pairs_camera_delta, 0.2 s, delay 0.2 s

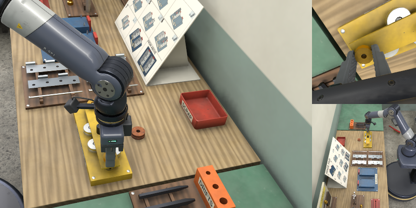R -108 121 873, -10 77 64, -16 -64 75, 28. Base. Camera 719, 10 -77 -64

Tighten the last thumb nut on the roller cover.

position x=+0 y=-1 z=-1 rotation rx=-1.1 ry=+8.1 rz=+6.8 grip=+15 | base forward=+0 left=+0 turn_left=+0.0
